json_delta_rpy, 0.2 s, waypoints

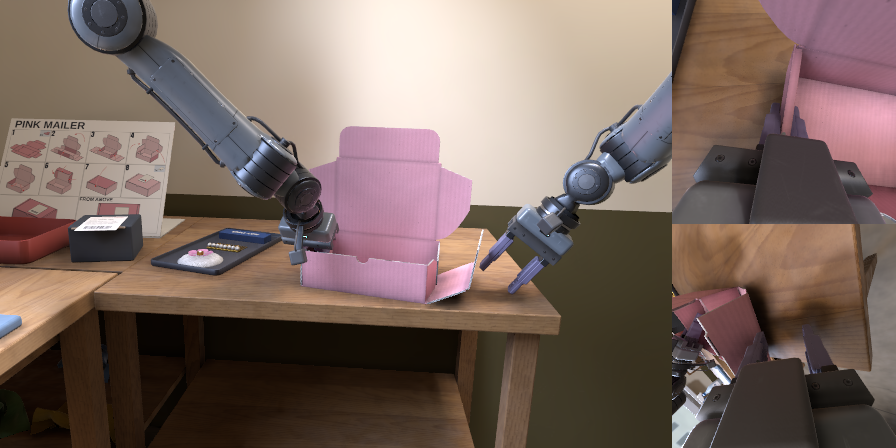R 261 -181 840, 3 58 -82, -4 -82 -58, 52. L 274 154 826, 62 -2 -79, -5 -100 -1, 14. Base. Camera -635 -127 1130, 94 26 -24, 27 -96 2

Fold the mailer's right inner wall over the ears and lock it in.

{"right": {"position": {"x": -0.6, "y": 17.9, "z": 13.0}, "rotation": {"roll": -0.1, "pitch": 0.0, "yaw": 0.0}}, "left": {"position": {"x": 3.6, "y": 1.0, "z": -9.3}, "rotation": {"roll": 0.2, "pitch": -2.2, "yaw": 0.0}, "grip": 0.04}, "base": {"forward": -0.1, "left": 0.0, "turn_left": 0.0}}
